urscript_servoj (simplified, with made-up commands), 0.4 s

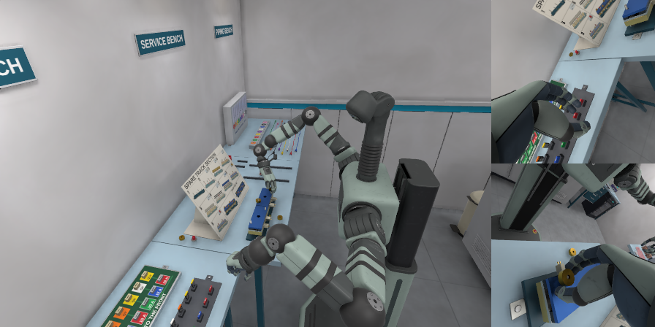R joints 139 27 15 96 -1 -68 -124, 442 -196 86, 0 0 -100, -57 82 0, 29, tips 12 18 105, 20 59 105, 6 60 105, -9 34 56. L joints 146 84 63 112 78 -14 -83, 429 374 151, 0 0 -100, -90 43 0, 24, tips 13 -21 104, 19 -57 105, 5 -57 105, -8 -34 55. Torso joints 671. Base. Camera 234 893 842, 26 -84 -48, -96 -26 -6
right: servoj([2.4223, 0.4656, 0.2564, 1.6710, -0.0146, -1.1853, -2.1644])
right: rq_move(163)
right: set_thumb([0.012, 0.018, 0.105])
right: set_index([0.020, 0.059, 0.105])
right: set_middle([0.006, 0.060, 0.105])
right: set_ring([-0.009, 0.034, 0.056])
left: servoj([2.5528, 1.4668, 1.1048, 1.9480, 1.3584, -0.2369, -1.4468])
left: rq_move(180)
left: set_thumb([0.013, -0.021, 0.104])
left: set_index([0.019, -0.057, 0.105])
left: set_middle([0.005, -0.057, 0.105])
left: set_ring([-0.008, -0.034, 0.055])
set_torso([0.671])
set_base([0.000, 0.000, 0.0000])

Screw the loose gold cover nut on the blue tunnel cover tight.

right: servoj([2.3878, 0.3551, 0.2150, 1.5987, -0.0812, -1.3160, -2.3262])
right: rq_move(196)
right: set_thumb([0.013, 0.021, 0.105])
right: set_index([0.020, 0.055, 0.105])
right: set_middle([0.006, 0.052, 0.105])
left: servoj([2.5538, 1.4672, 1.1055, 1.9497, 1.3594, -0.2375, -1.4455])
left: rq_move(179)
left: set_middle([0.005, -0.057, 0.104])
set_base([0.000, 0.000, 0.0001])
